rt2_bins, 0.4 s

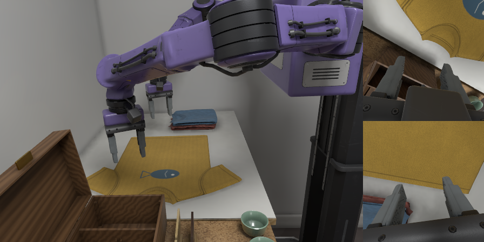R 506 -160 931, -1 0 -100, 93 37 0, 60. L 545 228 961, -1 0 -100, -93 -37 0, 60. Base. Camera 364 848 1289, 6 -93 -36, -100 -4 -5

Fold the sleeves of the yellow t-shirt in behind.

0 154 113 104 128 127 91 92 140 111 93 128 127 91 92 128 128 128
